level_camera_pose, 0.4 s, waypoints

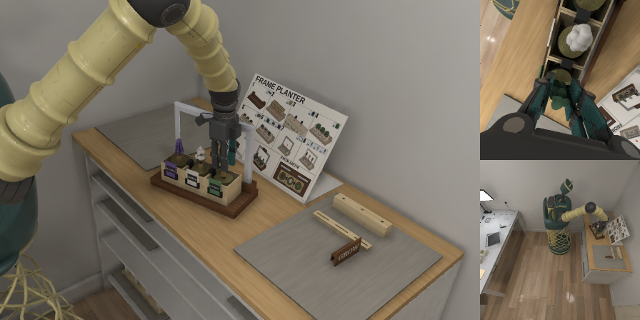R -16 764 1223, 1 100 0, 50 -1 86, 29. Base. Camera 915, 2 53 85, 100 -4 0
R496691556501600500550499586029 B500500500

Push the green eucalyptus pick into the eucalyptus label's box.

R496693556501600500550499586019
